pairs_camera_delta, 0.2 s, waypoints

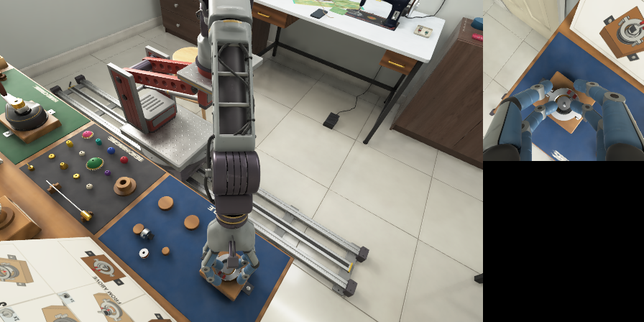R -27 239 549, -6 88 48, -99 -1 -11, 32, tips 18 -24 147, 18 24 147, -18 18 144, -18 -18 144. Camera 1426, 9 -63 -77

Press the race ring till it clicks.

position x=-1 y=+9 z=+12 rotation rx=+0.1 ry=+0.0 rz=+0.1 grip=+1 index index_x=+0 index_y=+0 index_z=+0 middle middle_x=+0 middle_y=+19 middle_z=+5 ring ring_x=+0 ring_y=-20 ring_z=+6
